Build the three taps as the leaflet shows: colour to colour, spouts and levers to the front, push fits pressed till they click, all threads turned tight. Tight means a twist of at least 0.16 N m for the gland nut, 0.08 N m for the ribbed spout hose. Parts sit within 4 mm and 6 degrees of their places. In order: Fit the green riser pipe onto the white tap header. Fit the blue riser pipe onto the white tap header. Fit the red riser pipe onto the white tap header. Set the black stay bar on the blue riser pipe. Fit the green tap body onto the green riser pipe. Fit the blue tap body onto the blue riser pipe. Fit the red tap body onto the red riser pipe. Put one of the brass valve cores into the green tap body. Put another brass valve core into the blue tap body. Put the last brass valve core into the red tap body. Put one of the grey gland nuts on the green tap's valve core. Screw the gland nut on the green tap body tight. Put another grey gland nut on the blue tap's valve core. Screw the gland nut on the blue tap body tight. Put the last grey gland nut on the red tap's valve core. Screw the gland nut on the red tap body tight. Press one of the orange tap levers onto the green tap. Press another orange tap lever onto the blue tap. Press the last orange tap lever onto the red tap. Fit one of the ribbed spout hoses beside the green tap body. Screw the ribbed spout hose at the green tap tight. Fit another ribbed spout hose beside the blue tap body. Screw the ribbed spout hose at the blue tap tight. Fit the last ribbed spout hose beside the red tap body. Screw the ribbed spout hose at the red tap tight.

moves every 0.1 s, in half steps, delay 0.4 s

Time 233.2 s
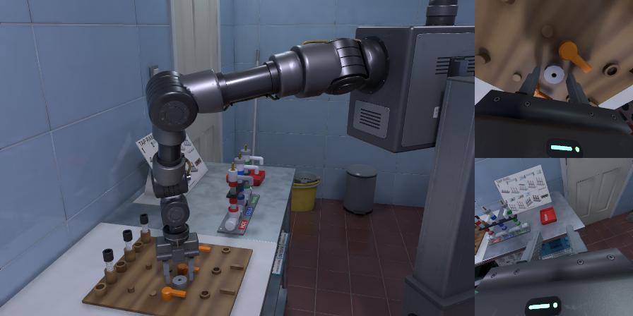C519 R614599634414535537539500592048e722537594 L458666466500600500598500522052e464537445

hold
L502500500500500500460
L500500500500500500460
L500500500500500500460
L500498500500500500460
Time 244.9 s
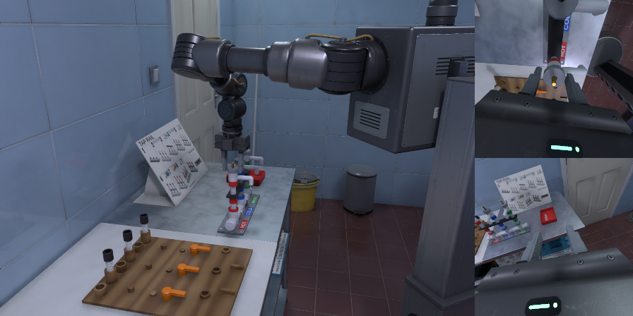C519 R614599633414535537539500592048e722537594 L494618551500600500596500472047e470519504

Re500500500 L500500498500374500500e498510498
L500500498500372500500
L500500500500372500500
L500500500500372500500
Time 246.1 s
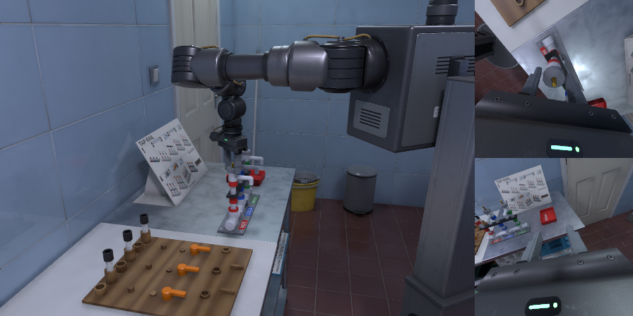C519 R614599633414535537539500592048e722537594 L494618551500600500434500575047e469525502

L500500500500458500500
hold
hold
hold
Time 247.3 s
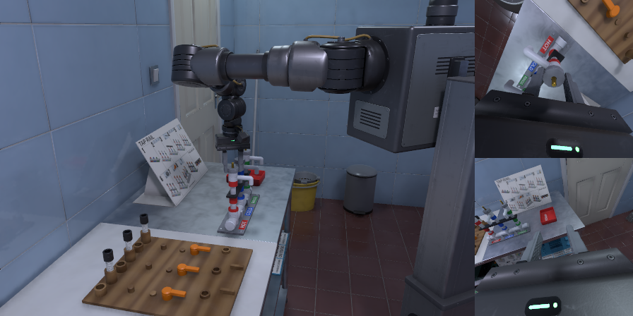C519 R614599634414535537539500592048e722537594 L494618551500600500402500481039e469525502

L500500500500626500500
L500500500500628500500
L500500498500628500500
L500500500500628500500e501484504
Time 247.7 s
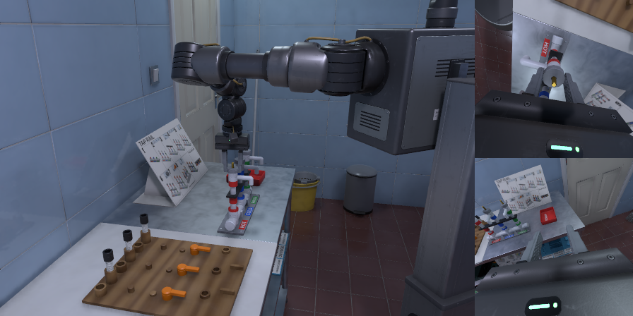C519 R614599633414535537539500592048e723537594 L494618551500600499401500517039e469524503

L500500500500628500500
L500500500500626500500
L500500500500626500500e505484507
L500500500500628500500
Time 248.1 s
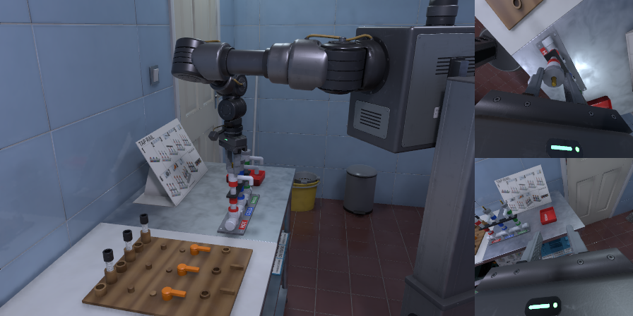C519 R614599634414535537539500592048e722537594 L494618551500600500457500590039e469522503

L500500500500628500500
L500500498500628500500
L500500498500626500500e497502495
L500500500500628500500
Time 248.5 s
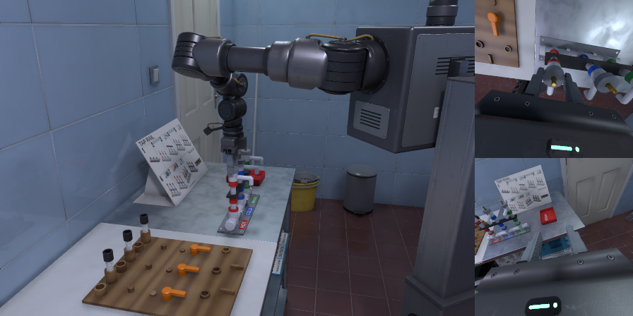C519 R614599634414535537539500592048e722537594 L494618551499600500540500592039e470519505

L500500500498628500500
L500500500500626500500e500500500
L500500498500616500500
L500500498500586500500
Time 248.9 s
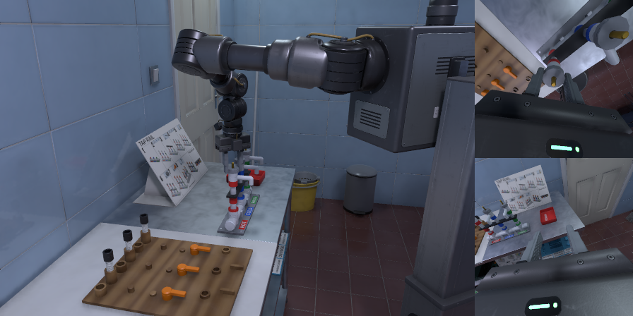C519 R614599634414535537539500592048e722537594 L494619551499600501592500540039e470517505

L498500500500560500500
L498500500500544500500
L500500500500542500500
L500500500500542502500
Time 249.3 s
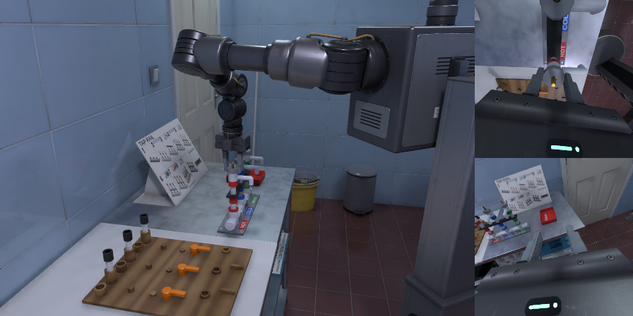C519 R614599633414535537539500592048e722537594 L494619551500600501591500459039e470517505

L500500500500554500500
L500500500500582500500e498508498
L500500498500592500500
L500500498500564500500
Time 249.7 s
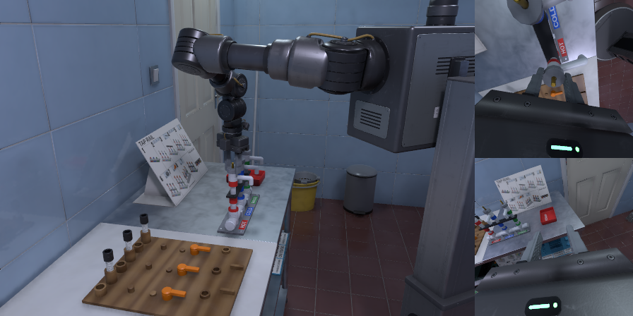C519 R614599634414534537539500592048e722537594 L494619551500600501568500427039e470516505

hold
hold
hold
L500500500500500500510
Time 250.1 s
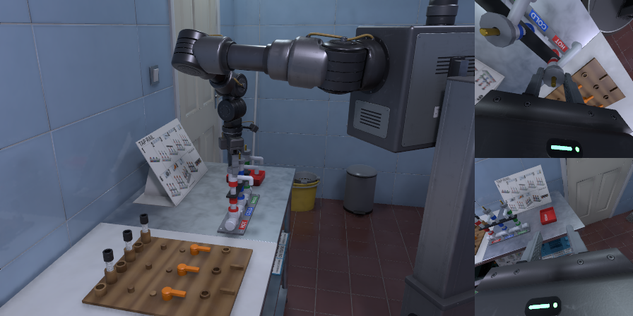C519 R614599634414535537539500592048e722536594 L494619551500600500523500403039e470517505

L498500500500500500508
hold
hold
L502498500500482500500
L502498500500438500500
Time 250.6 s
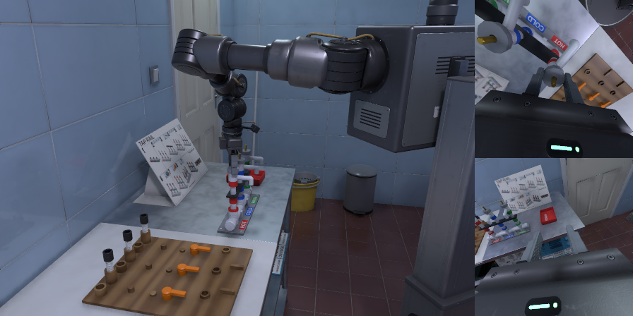C519 R614599634414535537539500592048e722537594 L494619551500600500518500402039e470517505

L500500500500398500500
L498502498500378500500
L498500500500374500500
Re500500500 L500500500500374500500e498510498
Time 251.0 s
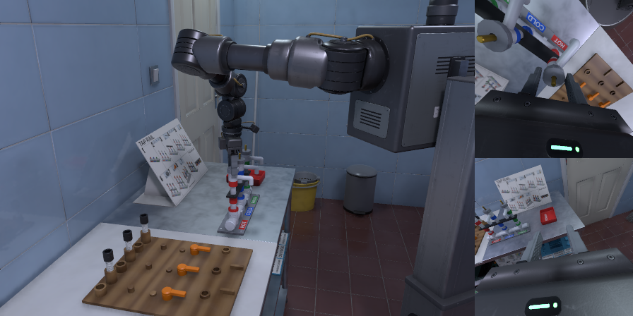C519 R614599634414535537539500592048e722537594 L494619551500600500519500402047e470517505

L500500500500372500500
L502500500500374500500
L500500500500372500500
L500498500500374500500
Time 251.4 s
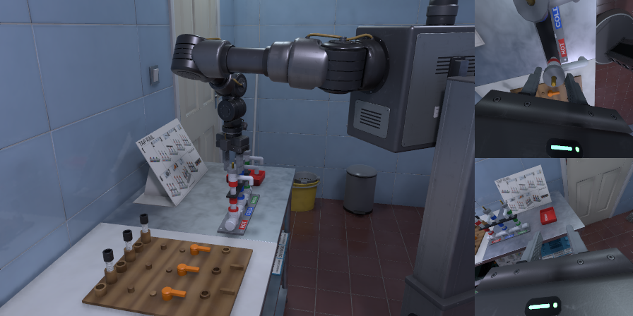C519 R614599634414535537539500592048e722537594 L494619551500600501582500443047e469520503

Re500502500 L500500500500374500500e500508500
L500500500500372500500
L500500500500372500500
L500500498500374500500
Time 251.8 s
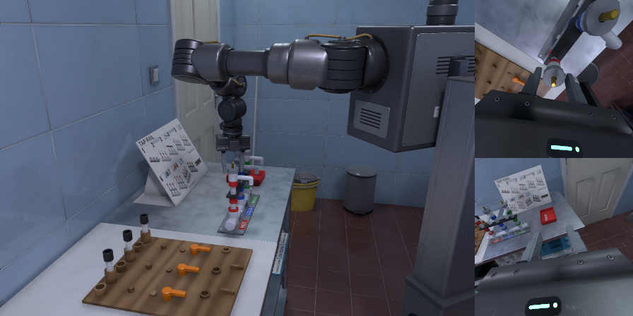C519 R614599634414534537539500592048e722537594 L494619551500600500599500515047e469523503

L498500498498374500500
L500500500500372500500e501496504
L500500500500372500500e501490504
L500498500500372500500
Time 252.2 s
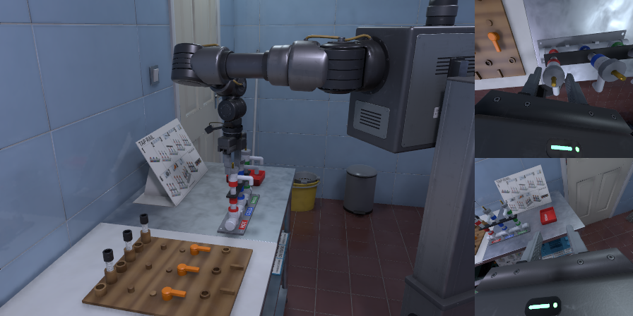C519 R614599634414535537539500592048e722537594 L494619551500600500544500590047e469525502

L500498500500374500500e500506500
L500500498500372500500e500500500
L500500498500372500500e500492500
L500502498500372500500
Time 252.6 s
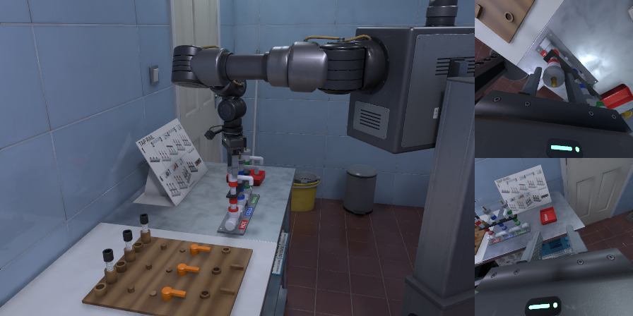C519 R614599633414535537539500592048e723537594 L494619551500600500461500592047e469525502

L500500500500392500500
L500500500500434500500
L500500500
hold
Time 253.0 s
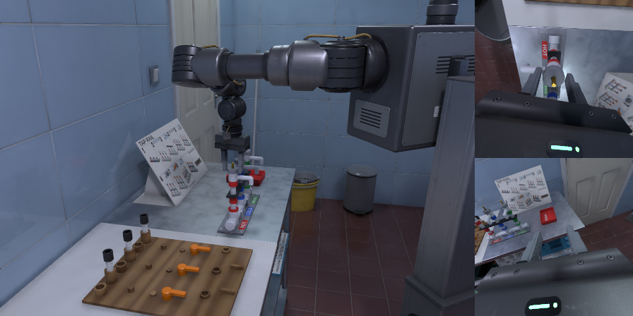C519 R614599634414535537539500592048e722537594 L494619551500600500405500531047e469525502

hold
L500498500500502500460
L500498500500500500460
L500500500500500500460
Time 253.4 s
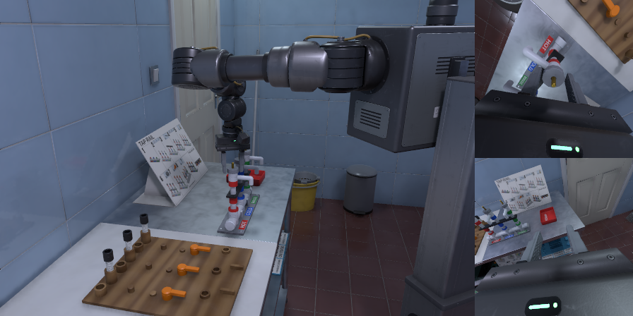C519 R614599634414535537539500592048e722537594 L494619551500600500402500481047e468527502

hold
L500500500500500500490
L500500500500500500490
L500500500500504500490e500494500
L500500500500538500500e501490504
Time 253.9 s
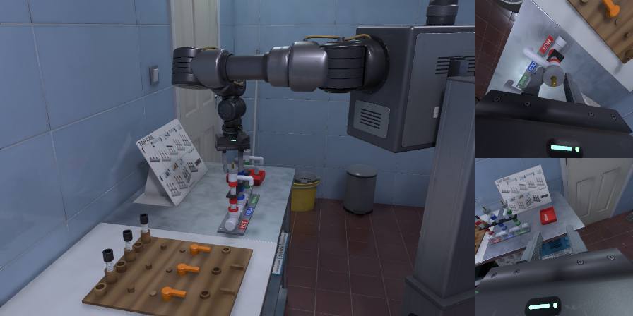C519 R614599634414534537539500592048e722537594 L494618551500600500402500481039e469527502

L500500500500584500500
L500500500500616500500
L500500500500626500500e503484505
L500500500500628500500
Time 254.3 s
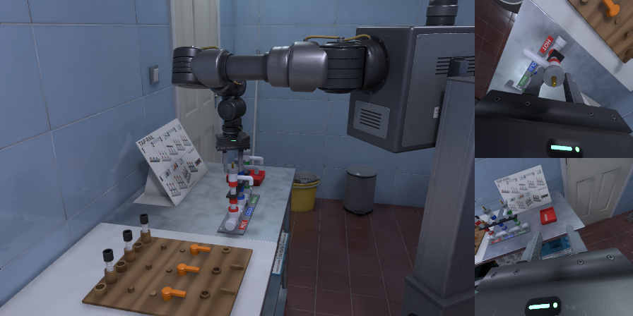C519 R614599633414535537539500592048e722537594 L494618551500600500401500484039e469526502

L500500500500626500500
L500500500500602500500
L500500500500570500500
L500500500500548500500
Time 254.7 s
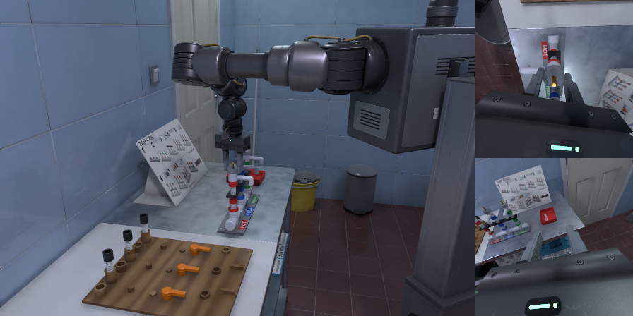C519 R614599634414534537539500592048e723537594 L494619551500600500417500556039e469524503

L500500500500544500500e501488504
L500500500500542500500
L500500500500544500500
L500500500500568500500
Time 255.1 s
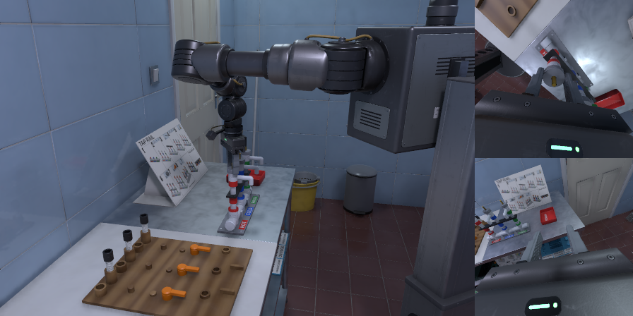C519 R614599634414535537539500592048e723537594 L494619551500600500465500594039e469523503

L500500500500598500500
L500500500500620500500
L500500500500624500500e505486507
L500500500500628500500
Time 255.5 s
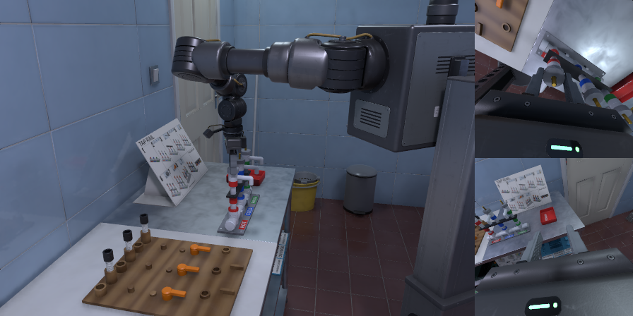C519 R614599634414534537539500592048e722536594 L494619551500600500495500600039e469521504

L500500500500628500500
L500500500500626500500e505484507
L500500500500626500500e502496502
L500500500500628500500
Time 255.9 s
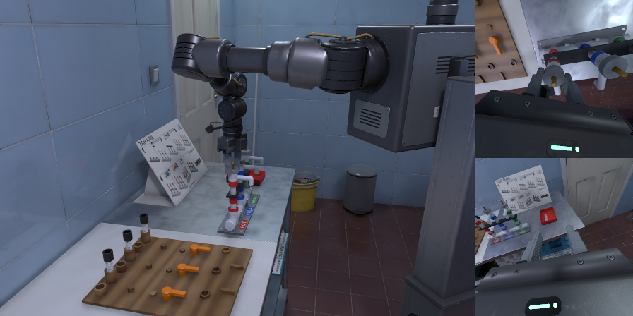C519 R614599633414535537539500592048e722537594 L494619551500600500567500574039e470519504

L500500500500628500500
L500500500500628500500e502500502
L500500500500626500500
L500500500502602500500
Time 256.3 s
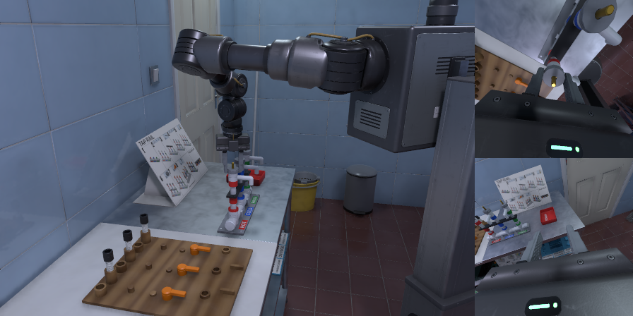C519 R614599634414535537539500592048e722537594 L494619551500600500600500498039e470517505

L500500498502570500500
L500500500500550500500
L500500500500544500500
L500500500500542500500
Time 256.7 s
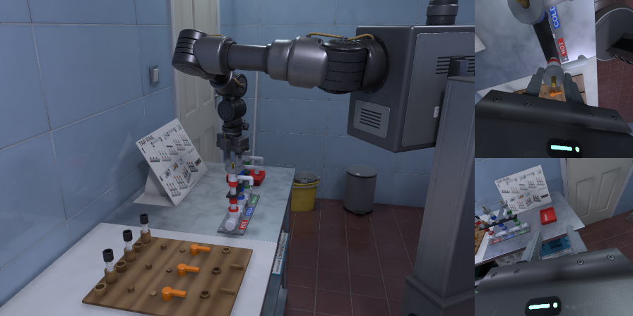C519 R614599634414534537539500592048e722537594 L494619551500600500565500424039e470517505

L500500500502540500500
L500500500500528500500
hold
hold
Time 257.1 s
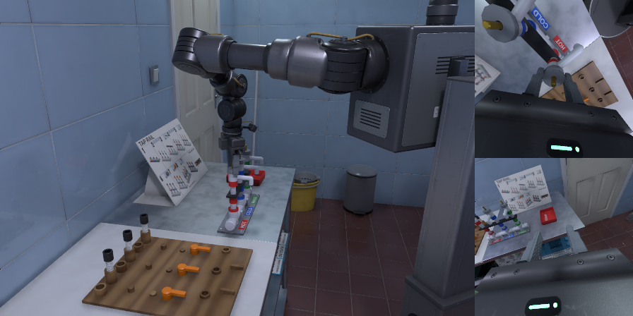C519 R614599634414535537539500592048e722537594 L494619551500600500534500406039e470516506

hold
L500500500502500500510
L500500500502500500508
hold
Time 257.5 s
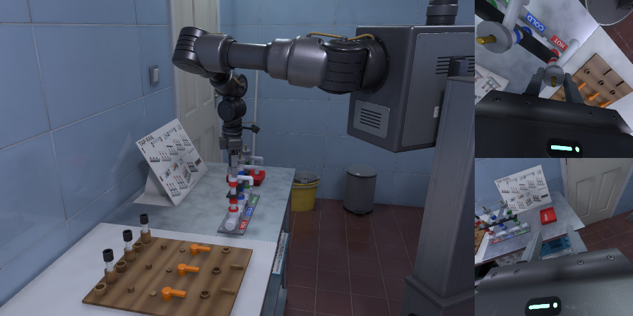C519 R614599634414535537539500592048e722537594 L494619551500600500519500402039e471516506

L500500498500500500500
L500500498500482500500
L500500500500438500500
L500500500500398500500
L500500500500378500500
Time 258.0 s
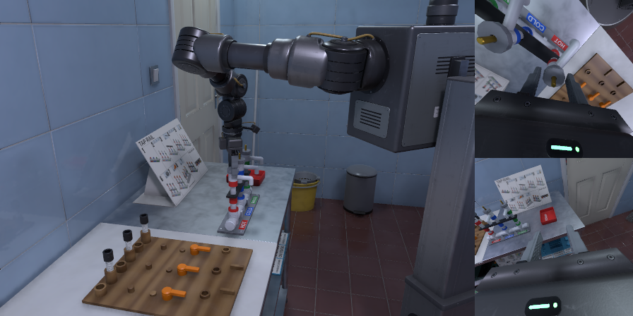C519 R614599633414535537539500592048e722537594 L494619551500600501519501402049e470516506

L498500500500374500500
L498500500500374500500
L500500500500372500500e497512495
L500500498500372500500
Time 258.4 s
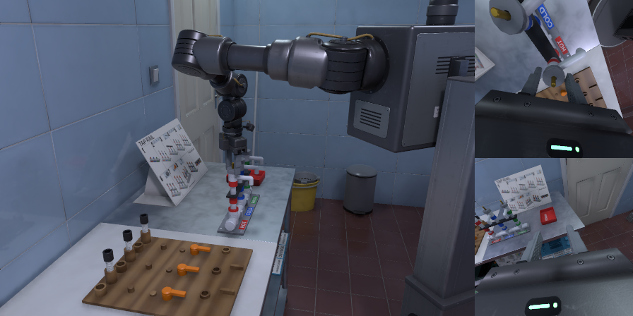C519 R614599634414535537539500592048e722537594 L494619551500600501551501414047e470517505

L500500500500372500500
L500500498500374500500e497512497
L500500500500372500500
L500498500500372500500
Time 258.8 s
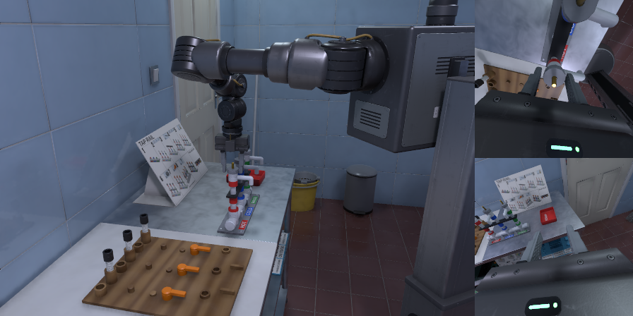C519 R614599633414535537539500592048e722537594 L494619551500600500600500493047e469521504

L500500498500372500500e498512498
L500500500500374500500
L502500500500374500500
L500500498500374500500
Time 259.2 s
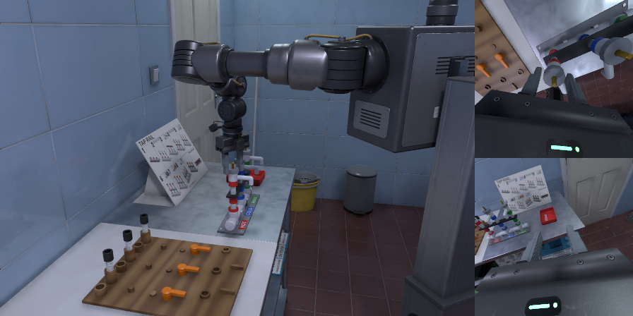C519 R614599634414534537539500592048e722537594 L494619551500600500578500563047e469523503

L500500500500374500500e500508500
L500500498500372500500e501490504
L500500500500372500500
L502498500500374500500
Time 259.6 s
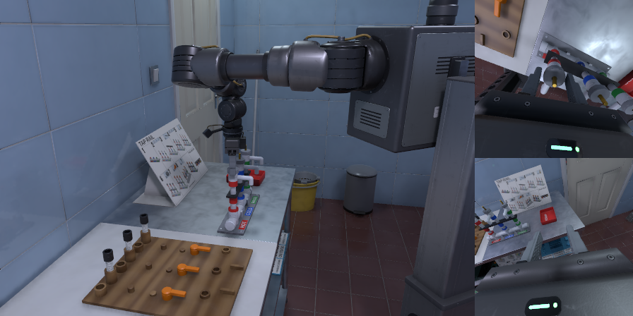C519 R614599634414535537539500592048e722537594 L494619551500600500503500600047e469526502

L500500500500372500500e500508500
L500500500500372500500e501494504
L500500500500390500500
L500500500500434500500e500494500
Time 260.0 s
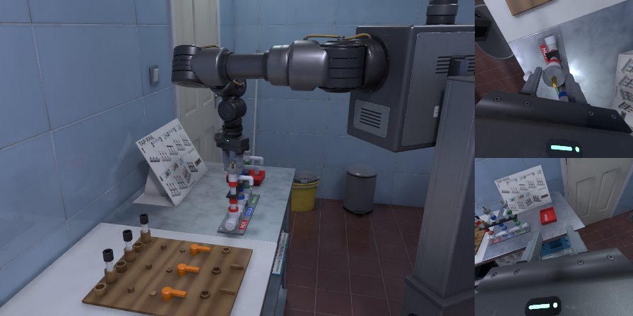C519 R614599634414534537539500592048e722536594 L494619551500600500420500560047e469525502

hold
hold
L502498500
L500498500500500500460
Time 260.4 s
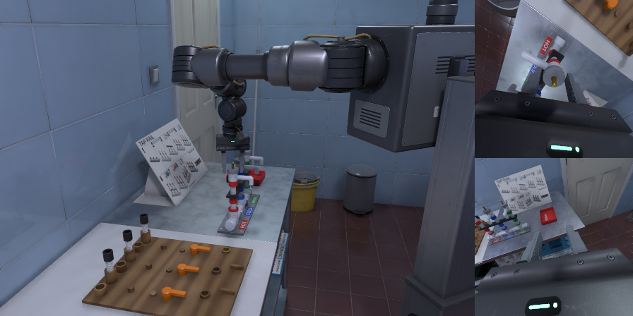C519 R614599634414535537539500592048e722537594 L494619551500600500401500486047e469526502

L500498500500500500460
L500500500500500500460
hold
L500500500500504500500
L500500500500538500500
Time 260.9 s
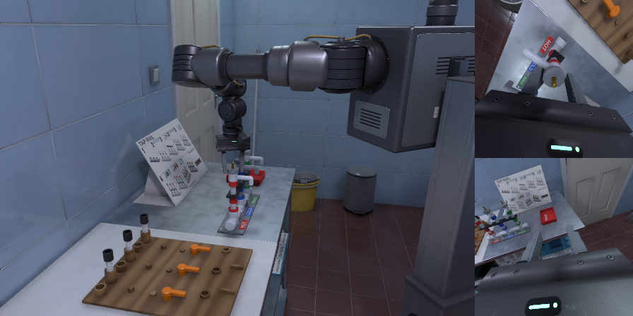C519 R614599634414535537539500592048e722537594 L494619551500600500402500481047e469525502

L500500500500582500500
L500500500500612500500e501488506
L500500500500622500500
L500500500500622500500
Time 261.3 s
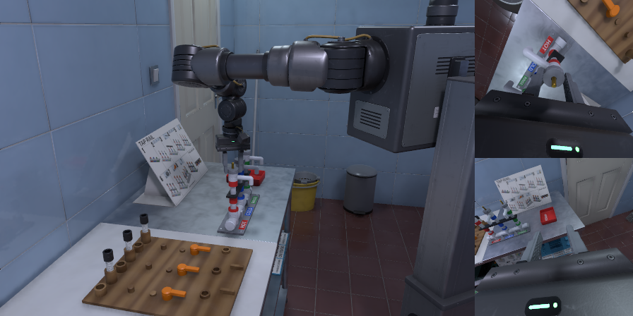C519 R614599634414534537539500592048e722537594 L494619551500600499401500483039e469525502

L500500500500622500500e501486504
L500500500500622500500
L500500500500622500500
L500500500500624500500e505484507
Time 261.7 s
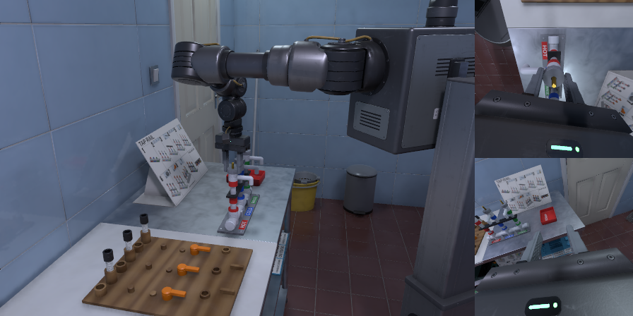C519 R614599633414535537539500592048e723537594 L494619551500600500416500554039e469524503

L502500500500622500500
L502500498500622500500
L500500498498622500500
L500500498498624500500e506484510
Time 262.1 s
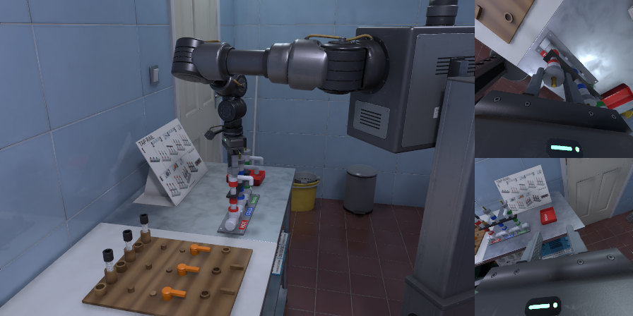C519 R614599633414535537539500592048e722537594 L494619551499600500472500596039e469521504

L500500498500624500500
L502500498500622500500e502496502
L500500498498622500500
L500500498498624500500
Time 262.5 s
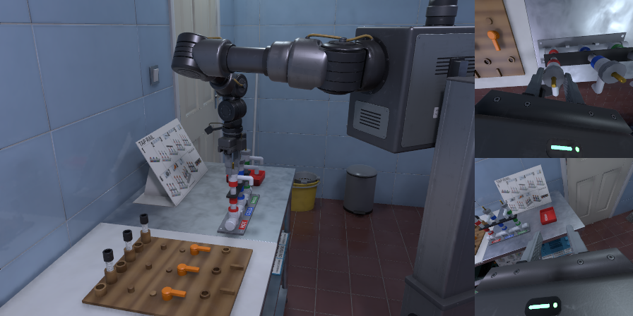C519 R614599634414535537539500592048e722537594 L494619551500600500560500580039e470519505

L500500498500624500500e498502498
L500500498500624500500e497510495
L500500498500622500500
L500500498500608500500
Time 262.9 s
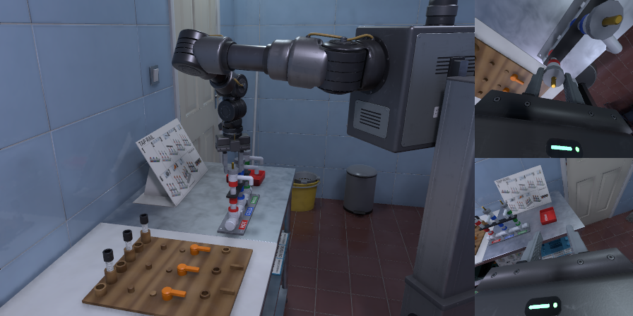C519 R614599634414535537539500592048e722536594 L494619551500600500599500510039e470517505

L500500498500590500500
L500500498500568502500
L500500498500554502500e500506500
L498500500500544500500
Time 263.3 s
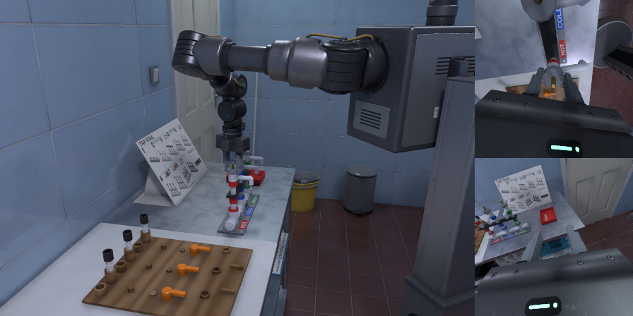C519 R614599634414535537539500592048e722537594 L494619551500600500581500442039e470518505

L498500500500536500500
L498500498500522500500
hold
L498500500500504500500
